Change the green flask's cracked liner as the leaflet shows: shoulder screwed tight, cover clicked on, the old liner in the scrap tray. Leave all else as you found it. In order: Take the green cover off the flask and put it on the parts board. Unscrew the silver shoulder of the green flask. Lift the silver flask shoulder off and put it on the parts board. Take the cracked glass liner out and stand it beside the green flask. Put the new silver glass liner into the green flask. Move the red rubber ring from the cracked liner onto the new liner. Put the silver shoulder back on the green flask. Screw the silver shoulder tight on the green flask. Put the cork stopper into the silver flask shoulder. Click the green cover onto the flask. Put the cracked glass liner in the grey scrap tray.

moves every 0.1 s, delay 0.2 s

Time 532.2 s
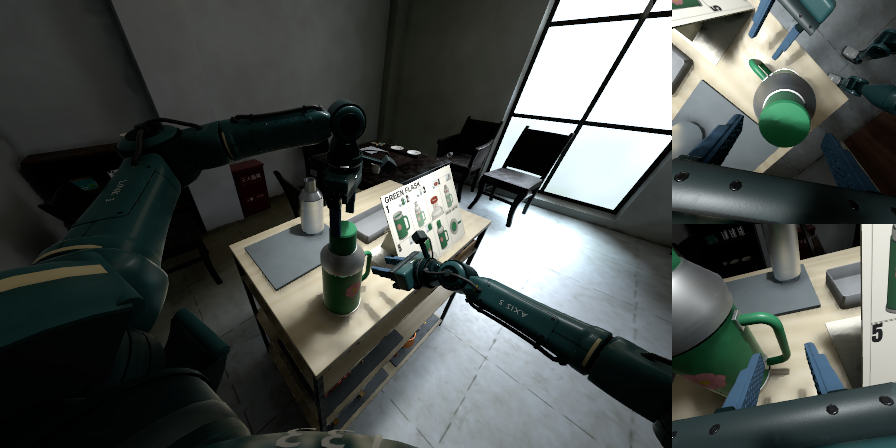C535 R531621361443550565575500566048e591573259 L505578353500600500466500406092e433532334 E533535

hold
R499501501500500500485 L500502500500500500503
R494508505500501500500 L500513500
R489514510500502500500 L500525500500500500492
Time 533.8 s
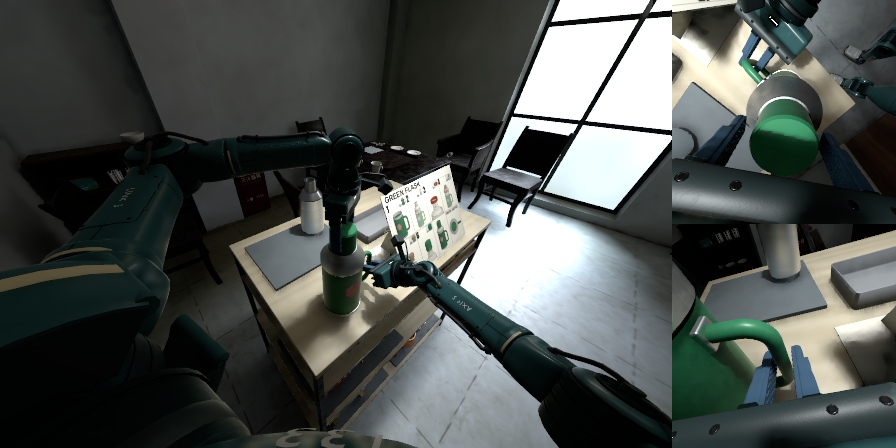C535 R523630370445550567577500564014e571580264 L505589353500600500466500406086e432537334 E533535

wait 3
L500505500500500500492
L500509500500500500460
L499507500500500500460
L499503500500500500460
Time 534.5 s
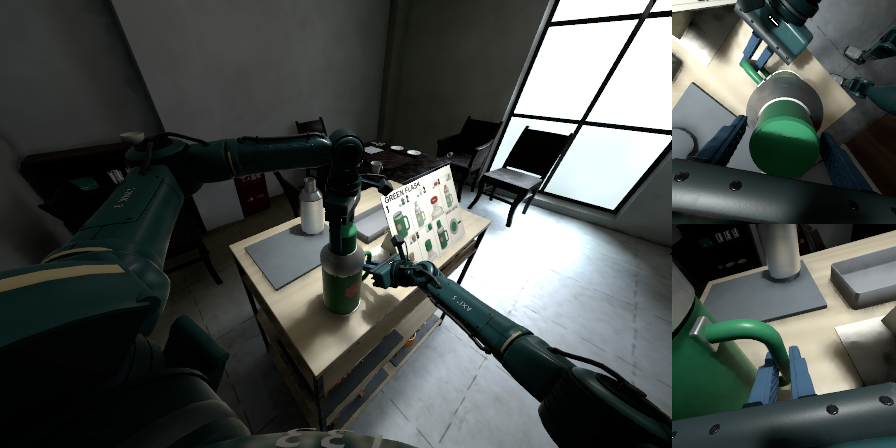C535 R523630370445550567577500564013e571580264 L505591353500600500466500406080e432537335 E533535

L500500500500500500460
L500500500500500500490
L500500500500500500490
L500500500500500500490
hold
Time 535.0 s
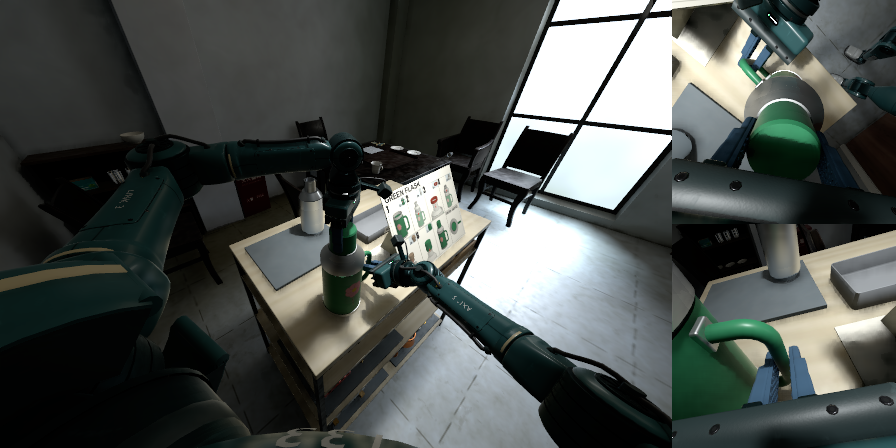C535 R523630370445550567577500564013e571580264 L505592353500600500466500406065e432538335 E533535

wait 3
L500495500
L500488500
L500475500
L499466501e503485499
L494459505500501500500e499482497
L487460510500503501500
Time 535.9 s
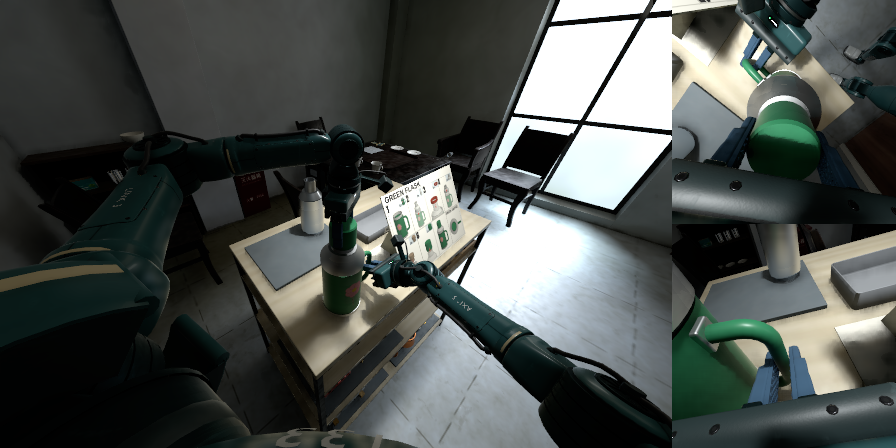C535 R523630370445550567577500564013e571580264 L505584353500600500466500406065e432534334 E533535

L476476521500506501500
L467497532500509500500
L467517535500510500500
L472531534500510500500
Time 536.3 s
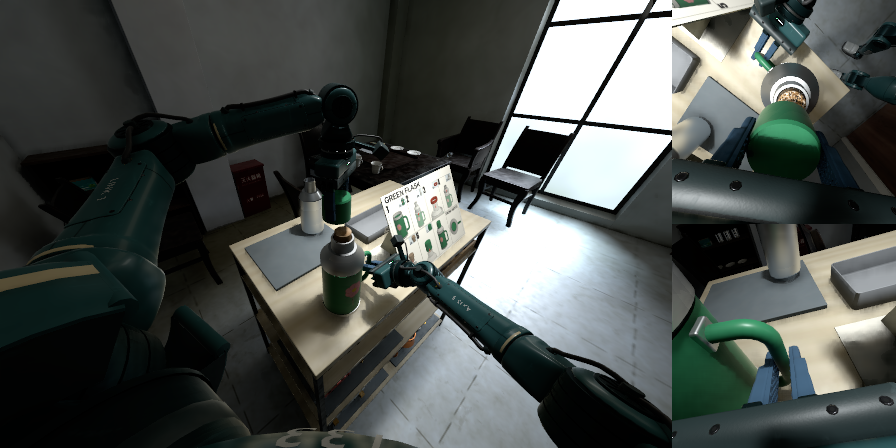C535 R523630371445550567577500564013e570580265 L499571358500600500461500408065e430531333 E533535

L479539530501509500500
L483544527501508500500e496513500
L486547524501508500500e499513501
L488548522501508500500e502514502
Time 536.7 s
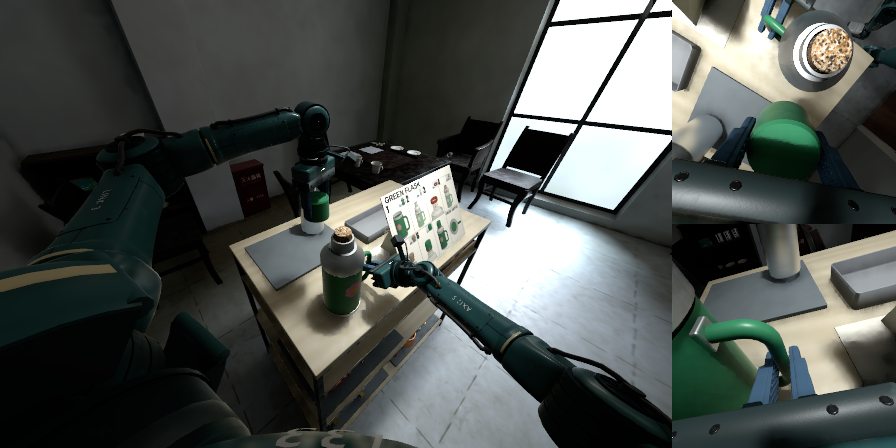C535 R523630370445550567577500564013e571580264 L486585374500600499447500415065e424538332 E533535

L490550520500507500500e504515502
L491550519500507500500
L492550518501507500500
L492550517501507500500
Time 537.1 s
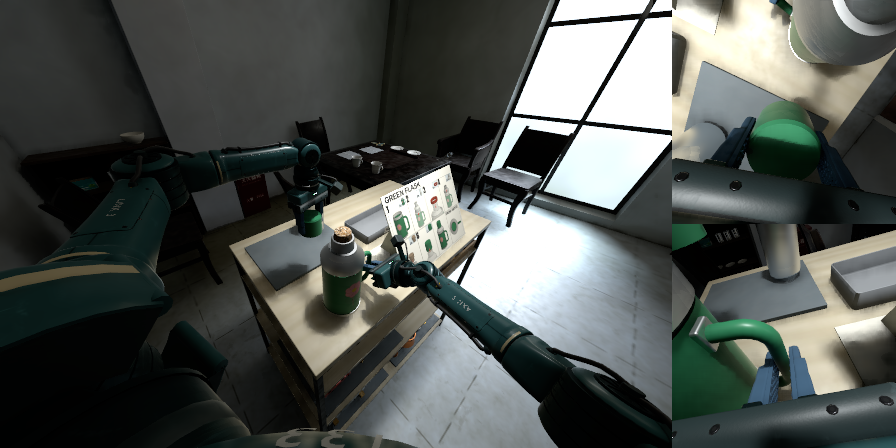C535 R523630370445550567577500564013e571580264 L482604382500600499439500421065e426543333 E533535

L492550517501507500500
L492549516501507500500
L494542512501506500500
L496534507500504500500
